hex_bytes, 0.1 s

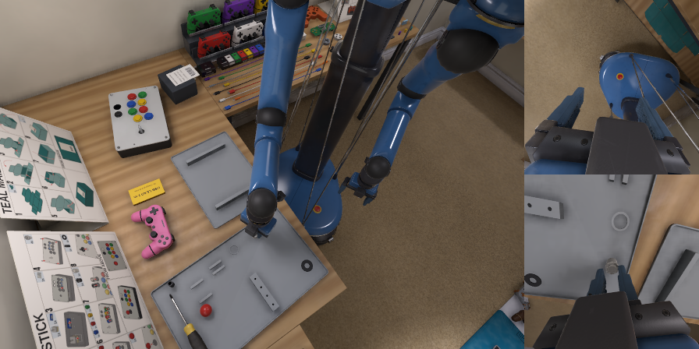R 54 892 279, 0 100 0, -84 0 54, 24. L 444 1013 467, 0 100 0, -89 0 45, 94. Base. Camera 1734, 7 88 47, 100 -8 0

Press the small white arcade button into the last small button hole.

8007FD81B800800800BD7800800800800800800000800800800
